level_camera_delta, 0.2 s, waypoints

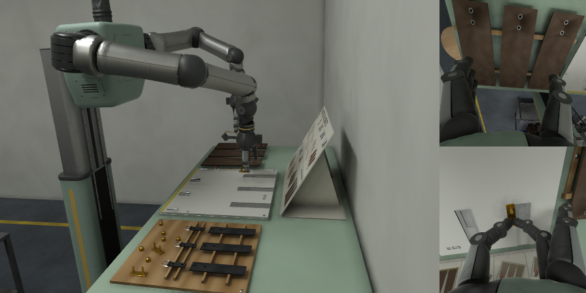R 76 450 1262, -2 99 10, 23 -10 97, 0, tips 0 -9 144, 23 85 143, 0 7 146, -23 89 140. L 65 360 1587, -1 100 0, -21 -1 -98, 126, tips 0 76 145, 23 -74 147, 0 -74 147, -23 -74 147. Base. Camera 505, -2 28 96, 100 6 0

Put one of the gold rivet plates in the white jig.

R518512527501500500500t500511495i500505497m500483491r500499501 L500500500 B500500500
